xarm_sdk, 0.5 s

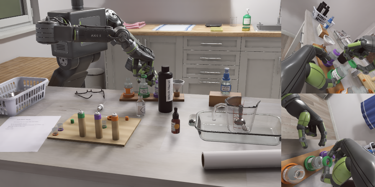R 535 -136 102, 14 -9 -99, 37 93 -3, 14, tips 17 26 107, 17 66 108, 6 45 63, -11 43 56, -22 42 51. L 504 -74 64, 40 -88 -25, -91 -42 0, 50, tips 15 -15 125, 23 -79 126, 6 -79 125, -10 -41 66, -21 -39 60. Base. Camera 1337 -1301 512, -55 77 -32, 82 57 -3
right.set_servo_cartesian([534.6, -135.6, 101.7, -178.1, 9.7, 158.5])
right.set_gripper_position(126)
right.move_thumb(17.1, 26.1, 106.9)
right.move_index(17.3, 66.0, 108.1)
right.move_middle(6.3, 44.6, 62.7)
right.move_ring(-10.6, 43.4, 55.7)
right.move_little(-22.1, 41.7, 50.8)
left.set_servo_cartesian([503.9, -74.0, 64.3, 180.0, -75.7, -65.4])
left.set_gripper_position(440)
left.move_thumb(15.4, -14.6, 124.6)
left.move_index(23.3, -79.3, 125.8)
left.move_middle(6.4, -79.3, 125.4)
left.move_ring(-9.6, -40.7, 65.7)
left.move_little(-21.4, -39.0, 59.7)
base.move(0.0, 0.0, 0.0)

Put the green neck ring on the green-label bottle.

right.set_servo_cartesian([532.4, -135.1, 95.9, -177.7, 9.6, 158.6])
right.set_gripper_position(0)
right.move_thumb(16.9, 32.9, 104.0)
right.move_index(18.5, 57.7, 104.6)
right.move_middle(6.3, 44.2, 63.0)
right.move_ring(-10.8, 43.7, 55.4)
right.move_little(-21.7, 41.7, 50.8)
left.set_servo_cartesian([503.8, -74.2, 64.3, 179.9, -75.7, -65.4])
left.set_gripper_position(442)
left.move_thumb(15.5, -14.8, 124.7)
left.move_index(23.3, -79.0, 125.8)
left.move_middle(6.4, -78.9, 125.3)
left.move_ring(-9.6, -40.8, 65.8)
left.move_little(-21.3, -39.1, 59.1)
base.move(0.1, 0.0, 0.0)
